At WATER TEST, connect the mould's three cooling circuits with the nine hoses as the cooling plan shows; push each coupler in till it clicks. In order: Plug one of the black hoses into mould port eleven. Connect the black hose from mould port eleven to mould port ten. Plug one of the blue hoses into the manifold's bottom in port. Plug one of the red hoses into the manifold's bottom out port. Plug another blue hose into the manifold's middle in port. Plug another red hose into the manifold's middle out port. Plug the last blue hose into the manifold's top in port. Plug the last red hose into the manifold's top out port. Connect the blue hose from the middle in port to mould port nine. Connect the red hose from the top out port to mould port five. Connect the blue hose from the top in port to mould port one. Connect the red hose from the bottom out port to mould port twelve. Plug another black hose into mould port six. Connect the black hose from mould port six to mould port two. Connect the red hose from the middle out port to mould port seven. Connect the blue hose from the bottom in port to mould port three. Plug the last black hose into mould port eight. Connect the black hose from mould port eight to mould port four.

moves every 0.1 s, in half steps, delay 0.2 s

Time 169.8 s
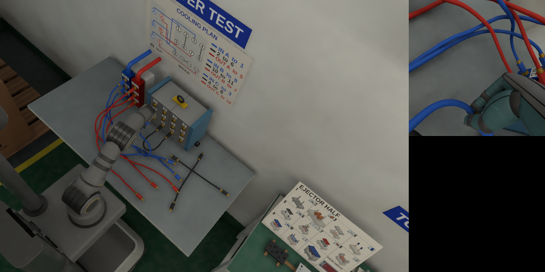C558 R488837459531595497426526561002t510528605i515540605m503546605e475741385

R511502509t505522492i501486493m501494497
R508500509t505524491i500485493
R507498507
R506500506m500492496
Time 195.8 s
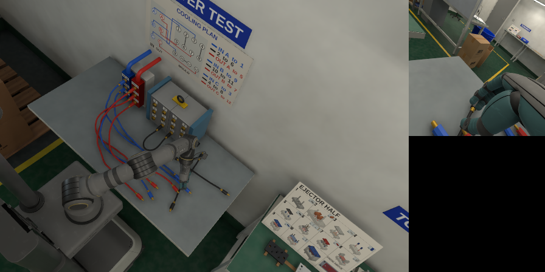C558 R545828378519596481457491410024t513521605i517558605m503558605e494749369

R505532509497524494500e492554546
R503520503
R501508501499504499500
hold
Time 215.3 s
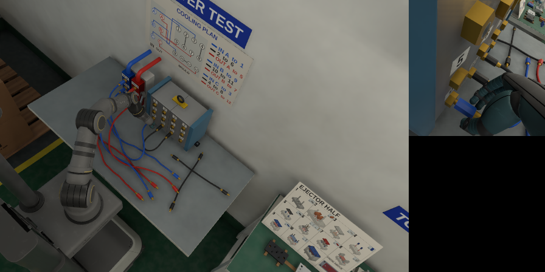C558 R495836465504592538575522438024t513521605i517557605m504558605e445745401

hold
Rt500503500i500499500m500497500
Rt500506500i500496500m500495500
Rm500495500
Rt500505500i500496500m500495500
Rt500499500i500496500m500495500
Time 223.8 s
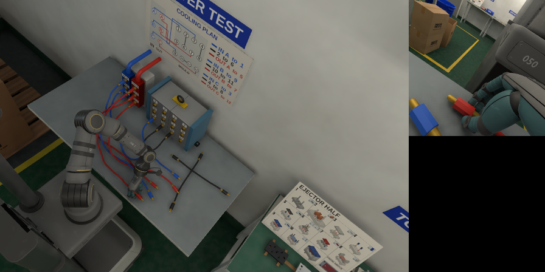C558 R490847369516596477434493425015t513524604i518552606m504553606e444748402

Rm500494499
Rm500493499
Rm500493499
Rt500505499i499495499m500498499
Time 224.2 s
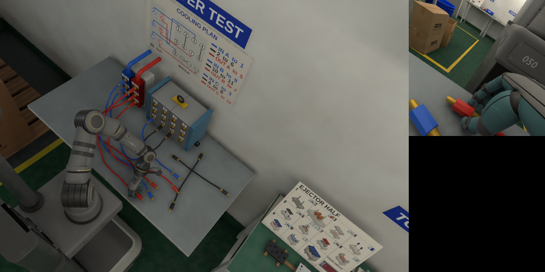C558 R490847369516596477434493425015t513523604i518552606m504548606e444748402

Rt501513497i499490497m500496498
Rt502521494i499486495m500494496
Rt502522493i499486494m500492496
Ri499485494m500491496
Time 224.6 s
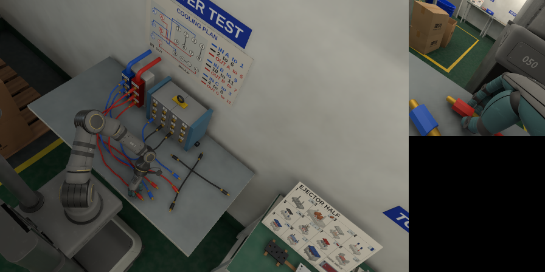C558 R490847369516596477434493425012t513524604i518550606m504547606e444748402

Rt502522492i499484494
R501500501
R500486503m501491496
R501470507500498500500
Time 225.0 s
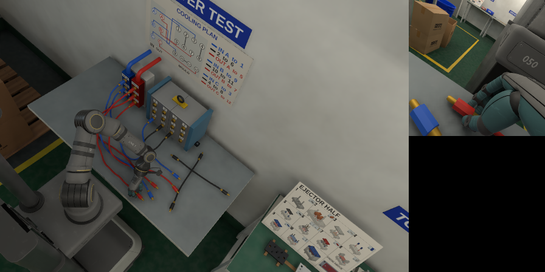C558 R490847369516596477434493425010t513525604i517549606m503546606e444748402

R498452518501490499500t502520493i500485494
R496442537503480497500t502517495i500487496m501493497
R490440568504466496500
R488446595507452493500t502519494i498487495m501492496
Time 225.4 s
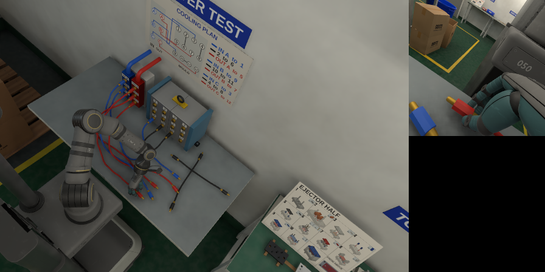C558 R490841372517596479437494423010t513525605i518549606m503546606e440743399

R485456614510440493500t502521493i498485494m500491496
R486464621513434493500t502524492i498484493m500490496
R485470620513432496500t502522493i499485494m500491496
R487474617514432497500t502519494i501487495m501493496
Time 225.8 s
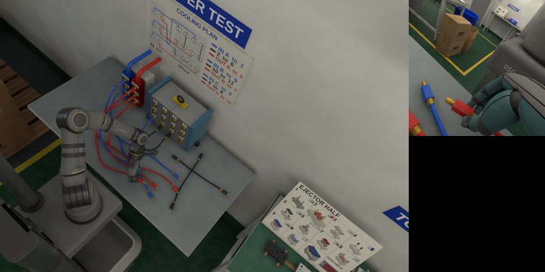C558 R488832389526596490463500407010t512524605i517548606m503546606e428737394

R488476611514430497500t502520494i502486495m501493497
R489476610516430499500
R488476611516430499500m501492496
R490476614516430502500t502523493i499485494m501491496
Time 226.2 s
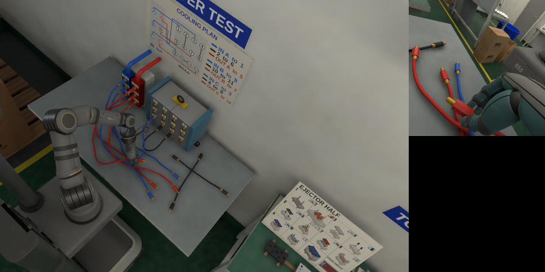C558 R486827410527596510505509400010t512524605i518548606m503545606e422734389

R493474620515430505500t503525491i499483493m502490495
R497476622514432506500t503526491
R507478623514436506500t503526490i500482492
R518484621511444506500m500490495
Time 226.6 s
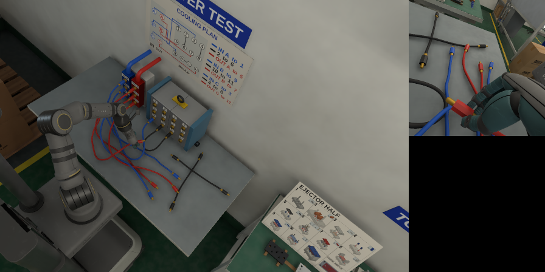C558 R483823432518594528546518413010t512524605i515548606m504545606e422732388

R532490603510458504500
R539496582507470504500
R541498558
R536500540
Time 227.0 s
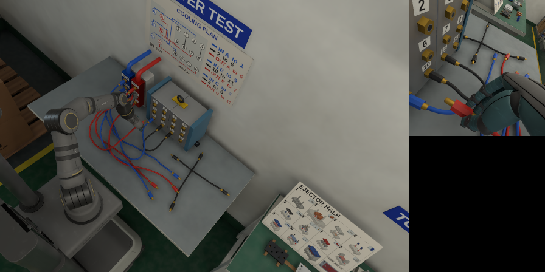C558 R486820452504593537570524433010t512523605i520547606m504545607e428735392

R522500523
Rt503525492i496485494
R504500502t502521494i496488496m500491496
Ri497487495
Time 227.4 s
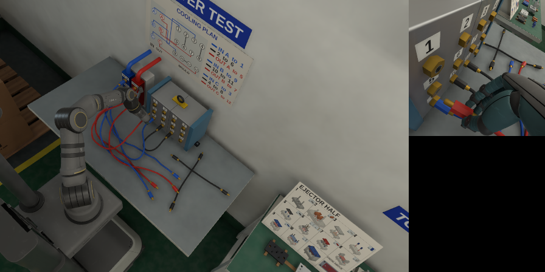C558 R491820460501592539573526437010t512523605i520546606m504545607e431739396

R503500497
Ri500485494m500490495
R506498500
R513498505497502503500
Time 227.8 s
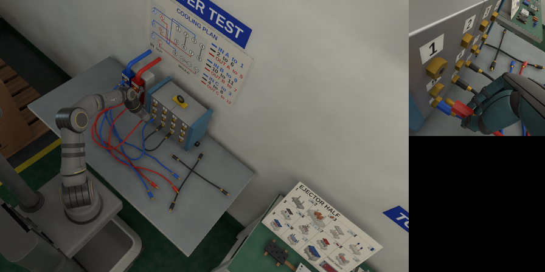C558 R491820460501592539573526437010t512523606i517547606m503545607e431739396

R518498507496504504500
R517498509
R511498509
R507498507
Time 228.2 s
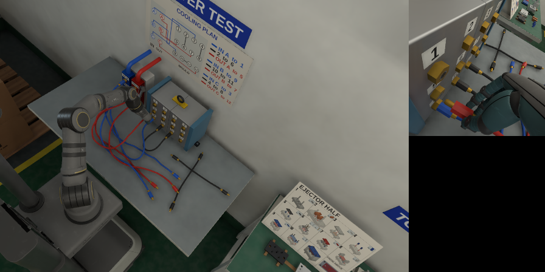C558 R493820461500593537572526435010t511523606i518547606m501545607e434740397

R507498507
R508500506
R508500506
hold
